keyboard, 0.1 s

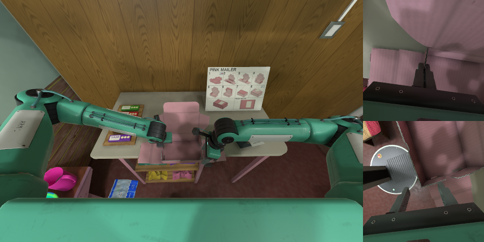R 110 552 248, -22 98 0, 14 3 99, 64. L -103 603 349, -1 95 32, 100 0 2, 2. Base. Head 0 50. Camera 1505, 0 77 64, 100 0 0

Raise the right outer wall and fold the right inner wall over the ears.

R> d17 f3 k1 e6 j2 x1 L> f2 s3 i3 x2
